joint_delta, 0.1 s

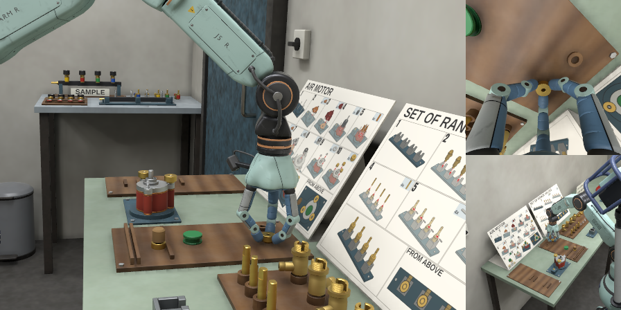R joints 17 44 81 3 48 -23, 546 -175 16, 0 0 -100, 100 8 0, 20, tips 0 -18 145, 16 9 145, -15 8 145. Torso joints 277. Base. Camera 225 -1052 364, 27 94 -22, 96 -26 4

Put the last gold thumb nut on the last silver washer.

R500496500500504500485t500509495i487493493m514492492 B500500500
